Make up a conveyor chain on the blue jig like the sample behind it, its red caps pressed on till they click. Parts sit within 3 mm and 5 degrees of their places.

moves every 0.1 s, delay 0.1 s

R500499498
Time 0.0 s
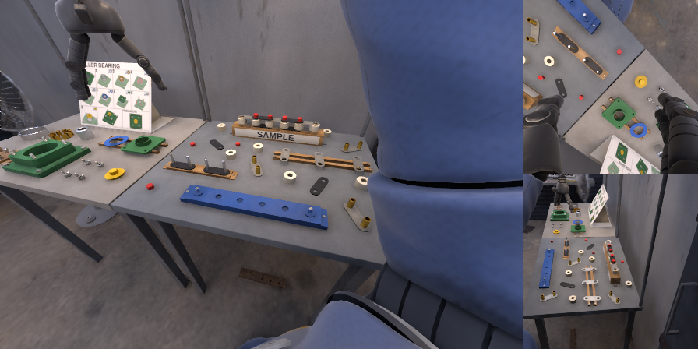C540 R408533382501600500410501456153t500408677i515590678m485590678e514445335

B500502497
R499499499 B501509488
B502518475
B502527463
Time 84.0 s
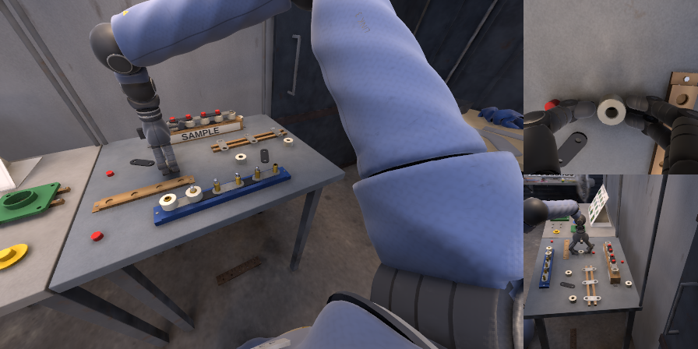C540 R420599379500600500545500411044t500466658i515533660m485532660e527480375

Rt500506501i500496500m500496500
Rt500507501i500495500m500495500
Ri500495500m500495500
Rt500504500i500495500m500495500
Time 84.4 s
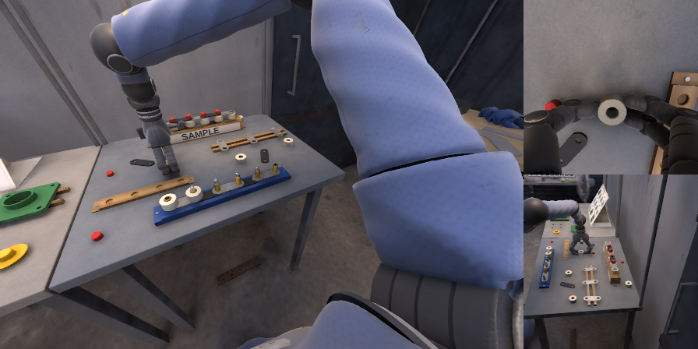C540 R420599379500600500545500411036t500471659i515529660m485529660e527480375

Rt500498500i500499500m500495500
Rm500495500
Rt500499499i500499499m500499499
Rt500504498i500496499m500499499
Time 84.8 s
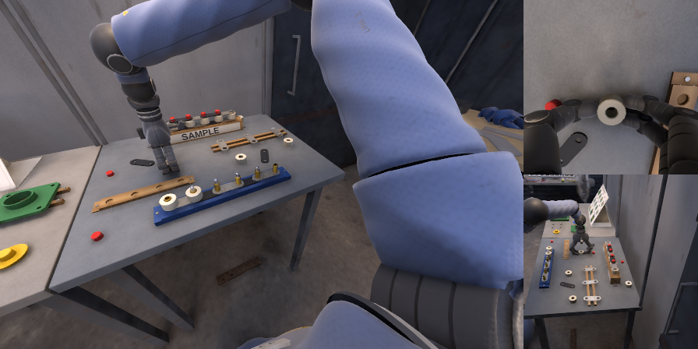C540 R420599379500600500545500411034t500470659i515528660m485524660e527480375

R500498498i500496499
R503492496i500497499
R508486492e510492497
R517482483t500503499i500497499m500498499e520488496
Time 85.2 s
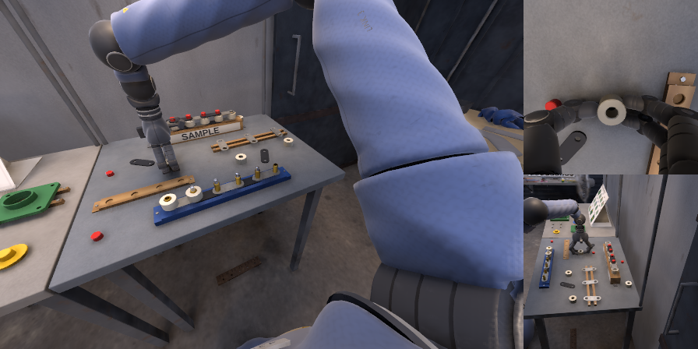C540 R421597378500600500545500411032t500472658i515526660m485525660e528479375

R527480475t500504499m500497499e528488496
R534480470t500504498i500496498e535488496
R538479466500500500500t500505498i500495498e538488495
R539480464m500496499e538489494
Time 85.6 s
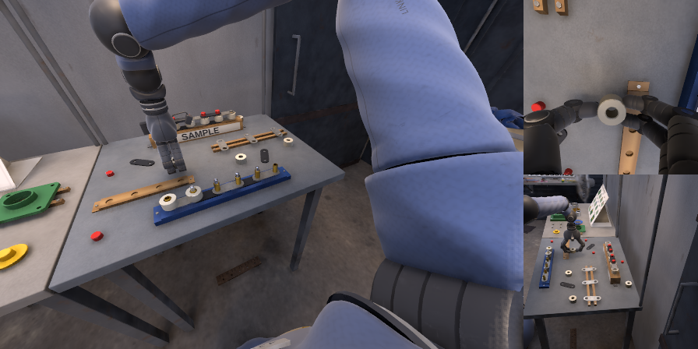C540 R434589367499600501545501411031t500472658i515526660m485525660e539473372

R539481464t500505498m500496498e538490494
R540482464t500507498i500493498m500494498e537491493
R540483464e538492492
R537487466e535495493
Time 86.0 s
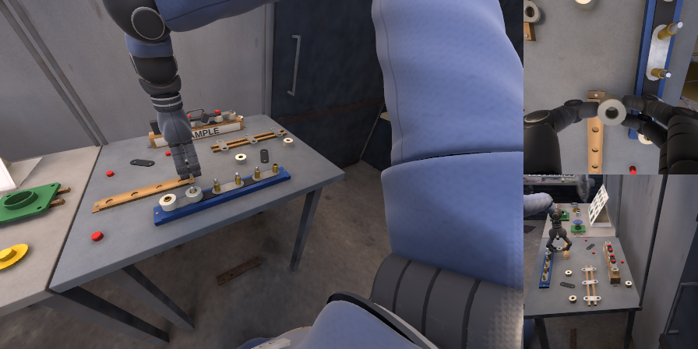C540 R451581352499600501545502411030t500473658i515526660m485524660e556468369

R533490469e530497494
R525496477e522499497
R515501485
R507502492
